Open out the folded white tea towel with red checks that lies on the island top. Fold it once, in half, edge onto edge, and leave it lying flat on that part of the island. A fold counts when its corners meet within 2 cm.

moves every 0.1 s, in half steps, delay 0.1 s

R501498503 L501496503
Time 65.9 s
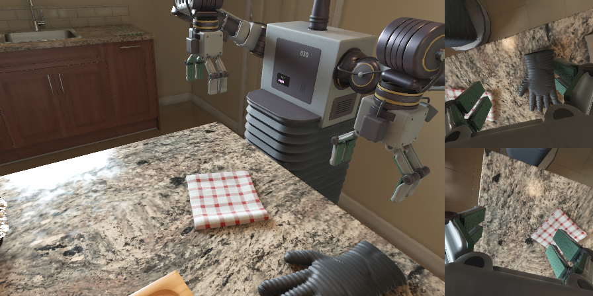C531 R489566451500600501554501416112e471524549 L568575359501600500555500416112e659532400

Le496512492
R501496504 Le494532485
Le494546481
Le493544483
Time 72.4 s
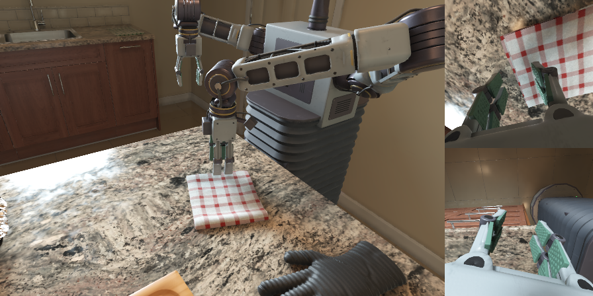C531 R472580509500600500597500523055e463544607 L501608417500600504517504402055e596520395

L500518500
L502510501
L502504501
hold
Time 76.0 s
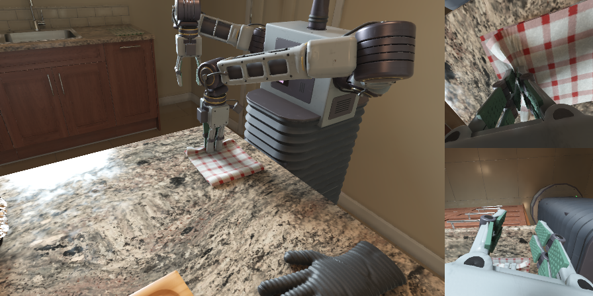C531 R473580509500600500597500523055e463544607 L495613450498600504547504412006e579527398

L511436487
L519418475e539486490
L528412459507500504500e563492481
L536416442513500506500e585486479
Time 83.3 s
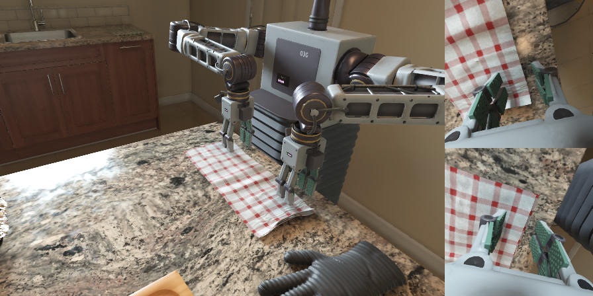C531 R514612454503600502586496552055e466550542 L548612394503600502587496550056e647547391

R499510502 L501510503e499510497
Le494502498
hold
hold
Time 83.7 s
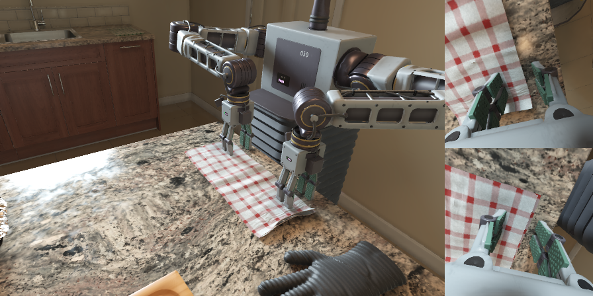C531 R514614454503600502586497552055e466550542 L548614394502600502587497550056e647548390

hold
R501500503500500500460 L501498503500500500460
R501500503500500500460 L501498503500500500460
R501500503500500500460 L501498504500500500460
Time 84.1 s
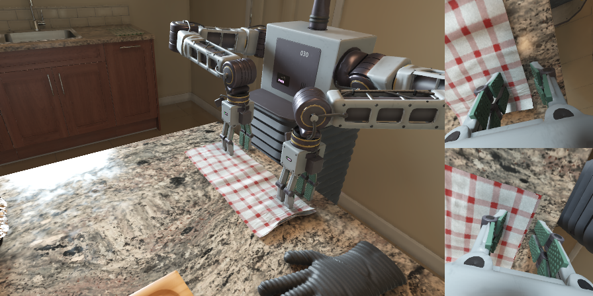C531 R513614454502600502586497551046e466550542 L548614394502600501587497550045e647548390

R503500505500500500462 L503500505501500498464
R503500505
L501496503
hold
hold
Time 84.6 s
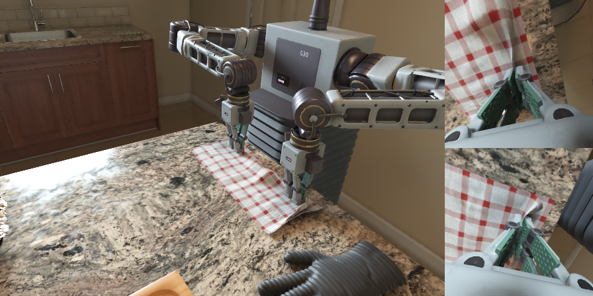C531 R514614454502600501586497551002e466550542 L548614394503600502587497550002e647548390

R499480502 L499480502
R496460501 L498458499
R485432493 L487430494
R475412488 L473412487
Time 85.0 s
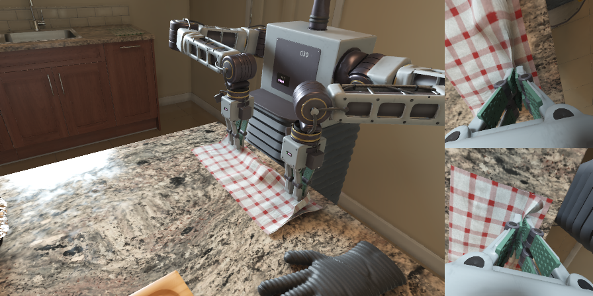C531 R513609453502600501586497551002e466549542 L548609394503600502587497550002e647547390

R455404477e511462493 L453406476497500501500
R439414467501498498500e512468489 L439414467
R425430459e514478482 L425428459
R416446454e517486474 L416444454
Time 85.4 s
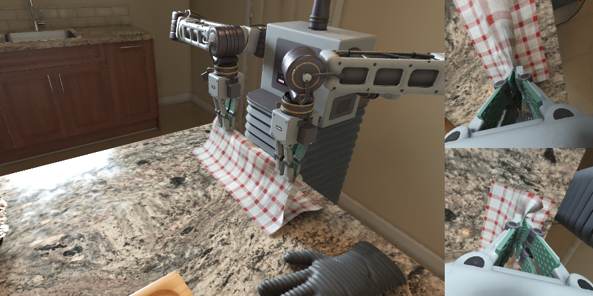C531 R502590447503600502585496552002e467542541 L537590388502600501587497550002e638534391

R409464449e519494466 L409464449499500502500
R408482447e524498459 L406480446499500504500
R407502449 L408500447
R409518449 L412518448
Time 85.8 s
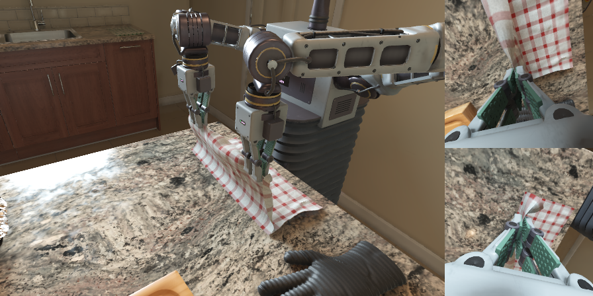C531 R483585435504600503585495552002e471539535 L517584376502600502587497550002e618522392

R416536454 L416534454497500503500
R423552458 L426548457
R432568463 L435566462497498503500
R443584469e536544447 L445582467
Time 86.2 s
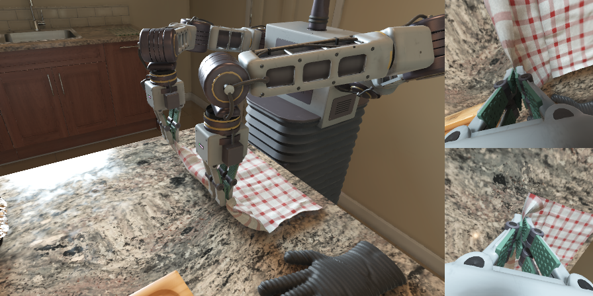C531 R465593425504600502585495552002e477545525 L499593366501600501587498550002e598523393

R461588479e530544459 L461586477
R478574489e521540469 L479574487
R492552499e514530482 L496552494e481536494
R499532504 L503532499
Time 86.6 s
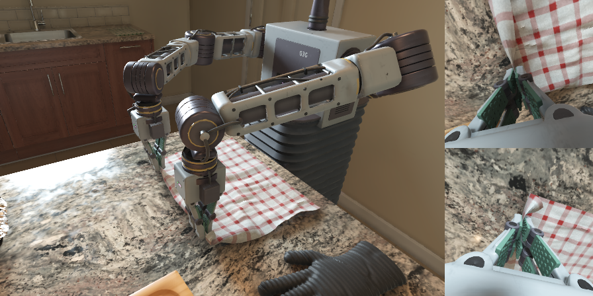C531 R457610420503600502585496552002e482553517 L491610361501600500586499550002e586530394

R501514504 L504514501499500502500
hold
hold
hold
hold
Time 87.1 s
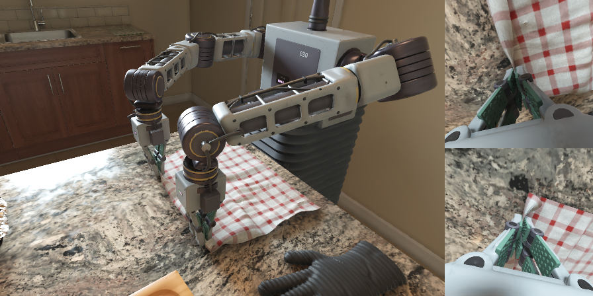C531 R457613420503600502585497552002e482555517 L492613361500600500586500550002e586533393

hold
R504498506 L503496503
hold
hold
R496496501501500498537 L496496499500500500537
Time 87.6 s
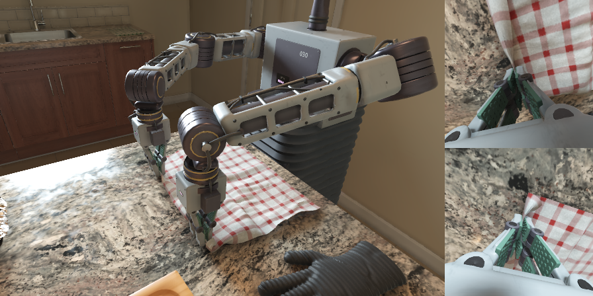C531 R457613420503600502585497552002e482555517 L492613361500600500586500550002e586533393

R489494496 L487496494
R484496493497500501500 L480494491498500506500
R478498491494502504500 L477494488494500511500
R473496491490500505500 L477492488493500515500
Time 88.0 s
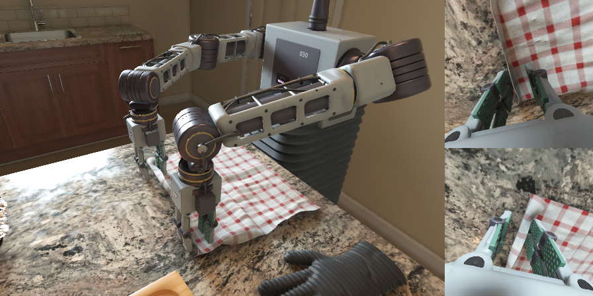C531 R454613418503600501585497552039e486555514 L488613359497600499586503550039e584534393

R473494491487500506500 L475492488493500515500
R475494492489500509500 L477492488494500513500
R481492494491500508500 L480492491494500511500
R490482499 L489482494
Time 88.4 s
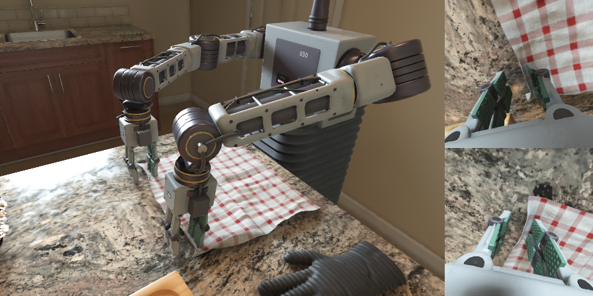C531 R448613415498600494585505552039e486556514 L483612355488599495586513550039e584534393

R501472504 L500472500
R511468510501500498500 L510466509501500498500
R518468516503500497500 L517468514502500492500
R520474517506500496500 L518472514503500490500
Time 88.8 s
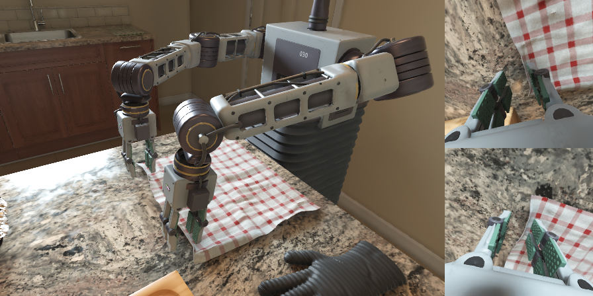C531 R448608415498600493585505552039e486554514 L483607355487599495586514550039e585533393

R518482514508500496500 L515482511503500490500
L510490508
R508496507
hold
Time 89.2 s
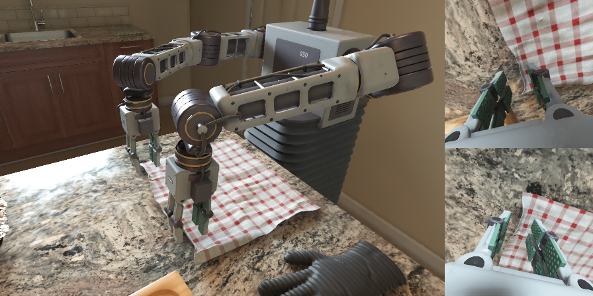C531 R451605416500600497585502552039e487552513 L486605357492600496586508550039e585531394

hold
hold
hold
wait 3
R504502508500500500512 L503502503502500501512
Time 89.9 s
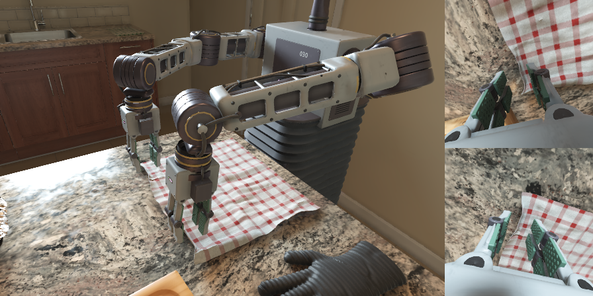C531 R451605416500600497585501552039e487552513 L486605357492600497586508550039e585531394

R504508508 L503508503
R503518505499502497500 L503518505
R503528505 L502526507502498501500
R503534505497500497500 L503534505
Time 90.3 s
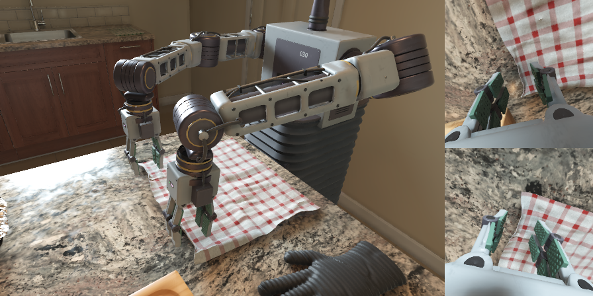C531 R451608416501600497586501551051e487554513 L486608357492600498586508550051e585532393

R504534506499500497500 L505534504504498499500
R510524509504502501500 L510524508508500496500
R519510513507500504500e512500489 L515512511508500494500e482508503
R519506513505500504500 L515504511506500494500e484502505
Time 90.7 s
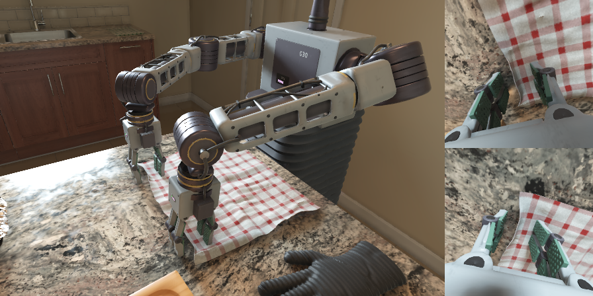C531 R452614417502600498586500551051e486557514 L487614358494600502586504552051e584535393

R515504511 L512504508504500495500e484506503
L506502506
L503500503501500498500
R503504505 L501500503
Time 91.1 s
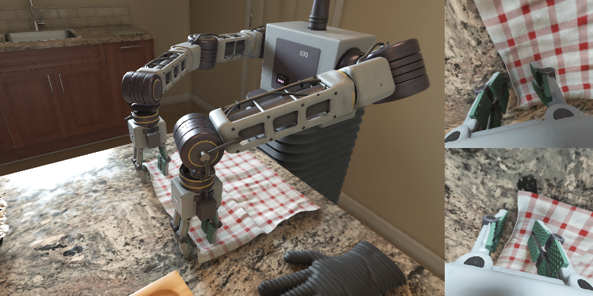C531 R454614418501600500586500551051e485556515 L489615359497600504586500552051e583534393

hold
R503504505500500500460 L501500503500500500460
R503502505500500500460 L501500503500500500460
R503500505500500500460 L501500503500500500460
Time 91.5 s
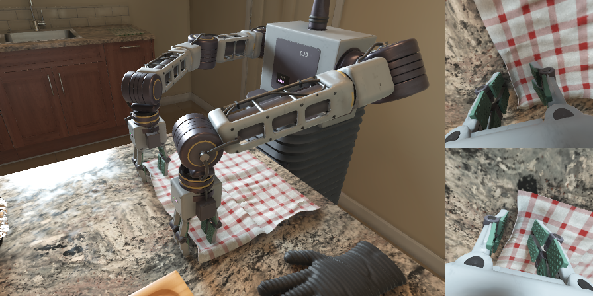C531 R454614418501600500586499551042e485556515 L489615359497600505586500552047e583534393

R501502504499500502465 L501500503500500500460
L501502503500500500490
R501498504 L501500503499500502495
hold
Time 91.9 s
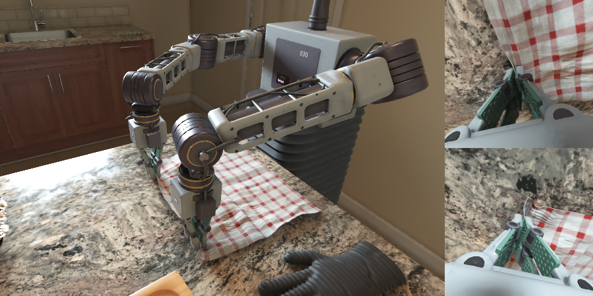C531 R454614418500600500586500551002e484556515 L489615359498600505586500552007e583534393

L504500501
hold
hold
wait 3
R503484505 L503484503
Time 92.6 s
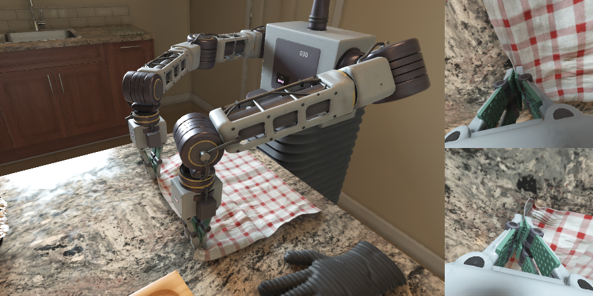C531 R454614418500600500586500551002e484556515 L489615359497600504586500552002e583534393

R504468506 L507468504
R515448513497500503500 L515448511499500502500
R525434521495500509500 L524432516496500505500
R532428525494500513500 L531428521495500509500
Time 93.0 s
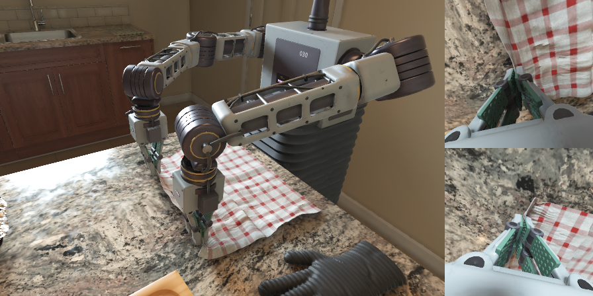C531 R456609418499600499586501551002e482553517 L490610359496600504586501552002e586531393

R537440527492500512500e473462537 L538440525495500509500
R539452528492498512500 L543454524495498509500
R543456529492498512500 L544456527494498511500
R552458534491500514500 L551458531494498511500
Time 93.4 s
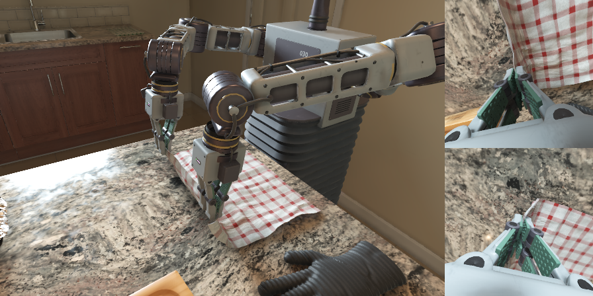C531 R463597424490599493585512551002e474544529 L498597364489599500585509552002e601525392

R560460541491500516500 L562460537494498513500
R569466546490500518500e487466540 L570466542494498513500
R576474550490500518500e493462535 L577472546494498513500
R576484550493500516500 L577482546494500513500
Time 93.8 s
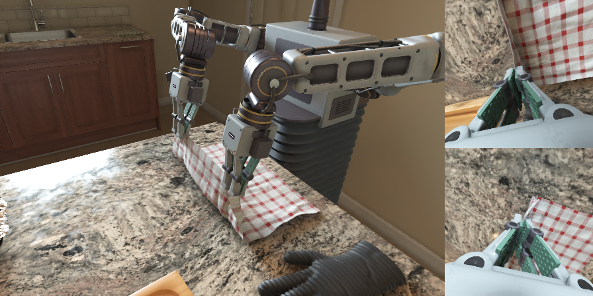C531 R475589431478597486583526550002e470537539 L510589371480598495583520552002e622524391

R571492546493500515500 L572492543496500511500
R566500543493500515500 L569502539496498511500
R559506538491500514500 L562508537495498509500
R551512536494500513500 L553512532496498507500
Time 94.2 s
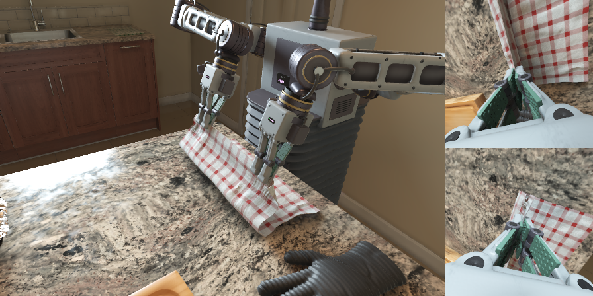C531 R491587441467592479579539548002e469531545 L525587381470595491580530552002e644537391

R548516534494500511500e504488499 L548514528496498507500
R544516531494500511500e508486494 L546516528496500507500
R545522529494500513500e508492490 L546522528495500509500
R543530529494500513500e509496484 L544528525495498509500e540606526
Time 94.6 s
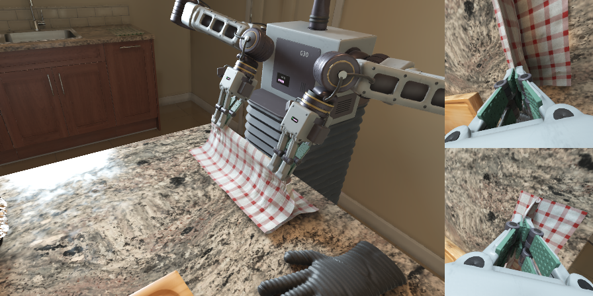C531 R502591448459587474575549545002e470529545 L536590387464592488577537552002e655557393

R543534529492500512500 L543532524494498511500e543592537
R539538528491500514500 L541538524493498508500e543582543
R537552527493500515500 L539550523492498510500e545588557
R532560523493500515500 L534558519494498511500e544584565
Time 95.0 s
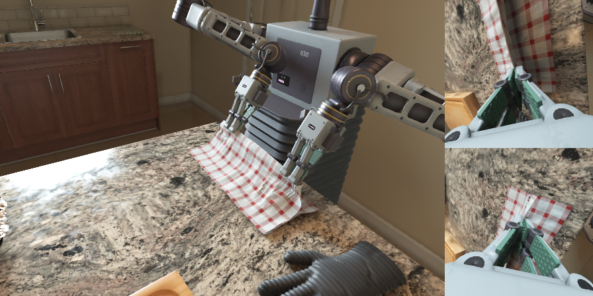C531 R511598453450581469569558542002e472528542 L545598392457589484574545551002e665579401

R524556516 L525554514
R513542511 L512540508
R502528507 L503526503
R499516504 L499514502
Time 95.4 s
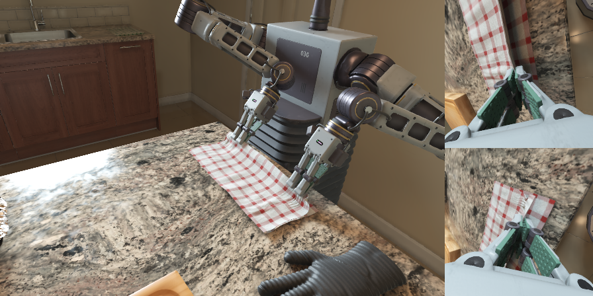C531 R516610456445577466565564540002e474531535 L550609395453586482571550550002e672592412

L499504502
hold
hold
L500496500
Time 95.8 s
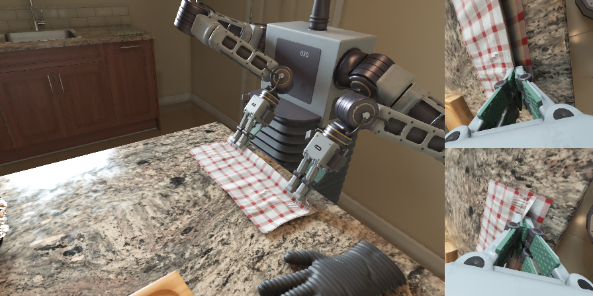C531 R516612456446577466565564540002e474532535 L550612396453586482571549550002e672593413

R499498504500502500526 L500496500500500500526
R499496504 L500494500
R499494502 L499492502
R501492503 L501490503
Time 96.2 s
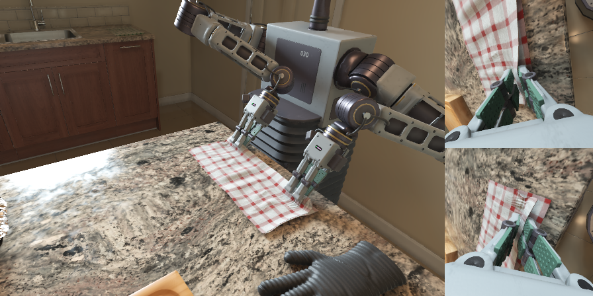C531 R516612457445577467566564540018e474532535 L550612395453586482571549550020e672593413

R503494505 L504490501
R499490515 L511488497
R496488530 L523488488
R493484553 L540484473
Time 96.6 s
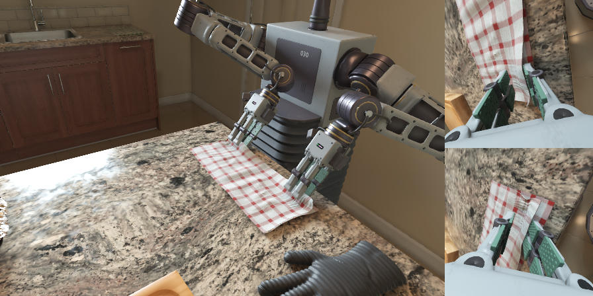C531 R516611458445577467566564540028e474531535 L551610395453586482571549550028e672594414

R493478567501500498500 L552478464e517526537
R497466562506500489500 L552468471503500490500
R503456549513500479500 L545460483506500481500
R508454534517500474500e483494553 L533454496508500475500
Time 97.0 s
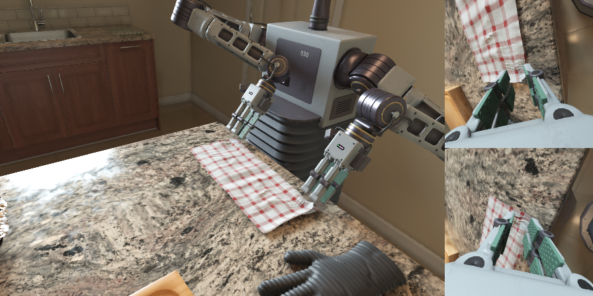C531 R515606470448579468568561541028e469529546 L561606388455587483572547551028e675598420

R512454523517500474500 L524454504507500477500
R513462513513500479500 L517464506506500483500
R510476508509500486500 L511476506504500489500
R504488506 L505486504
